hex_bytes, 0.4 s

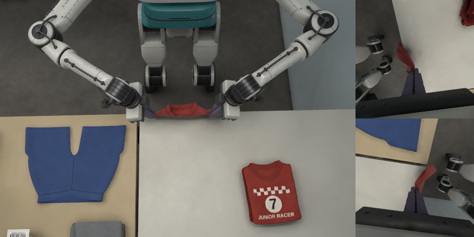R -107 1149 369, 31 95 0, -2 1 100, 3. L 124 1149 374, -31 95 -1, 2 -1 -100, 3. Base. Camera 1246, -1 96 29, 100 1 0

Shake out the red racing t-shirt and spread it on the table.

80E6FC8197E57FE805FE680690180F8317FF7FCFF2800800800
